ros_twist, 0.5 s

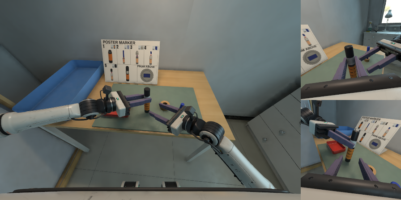R 453 -32 855, 65 67 -37, 72 -70 0, 65. L 499 18 893, 47 -84 -28, -85 -51 11, 30. Base. Head 0 49. Camera 148 0 1278, 66 0 -75, 0 -100 0

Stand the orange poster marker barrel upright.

right_twist: {linear: {x: 0.000, y: 0.000, z: 0.000}, angular: {x: 0.00, y: 0.00, z: 0.00}}
right_gripper: {position: 0.065}
left_twist: {linear: {x: -0.016, y: -0.009, z: -0.031}, angular: {x: -0.05, y: -0.21, z: -0.17}}
left_gripper: {position: 0.000}
cmd_vel: {linear: {x: 0.000, y: 0.000}, angular: {z: 0.000}}
head: {pan: 0.00, tilt: 0.00}
